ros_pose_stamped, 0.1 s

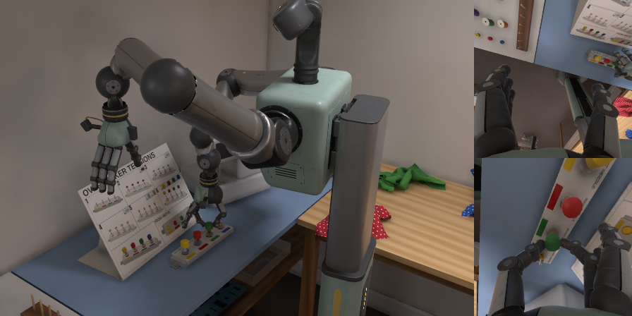R 363 -51 75, 0 0 -100, 95 30 0, 21, tips 0 -21 144, 23 78 145, 0 18 147, -23 78 145. L 410 341 428, 0 0 -100, 0 -100 0, 126, tips 0 76 145, 23 -74 147, 0 -74 147, -23 -74 147. Base. Camera -327 1329 1047, 36 -83 -43, -92 -40 2
right_pose: {position: {x: 0.3626, y: -0.0511, z: 0.0745}, orientation: {x: 0.591, y: 0.807, z: 0.000, w: 0.001}}
right_gripper: {position: 0.0207}
right_thumb: {thumb_x: 0.0000, thumb_y: -0.0206, thumb_z: 0.1443}
right_index: {index_x: 0.0230, index_y: 0.0776, index_z: 0.1454}
right_middle: {middle_x: 0.0000, middle_y: 0.0178, middle_z: 0.1469}
right_ring: {ring_x: -0.0230, ring_y: 0.0784, ring_z: 0.1451}
left_pose: {position: {x: 0.4097, y: 0.3409, z: 0.4282}, orientation: {x: 1.000, y: 0.000, z: -0.001, w: 0.001}}
left_gripper: {position: 0.1261}
left_thumb: {thumb_x: 0.0000, thumb_y: 0.0757, thumb_z: 0.1449}
left_index: {index_x: 0.0230, index_y: -0.0740, index_z: 0.1466}
left_middle: {middle_x: 0.0000, middle_y: -0.0740, middle_z: 0.1466}
left_ring: {ring_x: -0.0230, ring_y: -0.0740, ring_z: 0.1466}
base: {forward: 0.0000, left: 0.0000, turn_left: 0.000}

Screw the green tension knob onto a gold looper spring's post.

right_pose: {position: {x: 0.3628, y: -0.0512, z: 0.0738}, orientation: {x: 0.580, y: 0.815, z: -0.001, w: 0.001}}
right_gripper: {position: 0.0061}
right_thumb: {thumb_x: 0.0000, thumb_y: -0.0176, thumb_z: 0.1434}
right_index: {index_x: 0.0230, index_y: 0.0772, index_z: 0.1456}
right_middle: {middle_x: 0.0000, middle_y: 0.0128, middle_z: 0.1449}
right_ring: {ring_x: -0.0230, ring_y: 0.0780, ring_z: 0.1453}
left_pose: {position: {x: 0.4098, y: 0.3407, z: 0.4283}, orientation: {x: 1.000, y: 0.000, z: -0.001, w: 0.001}}
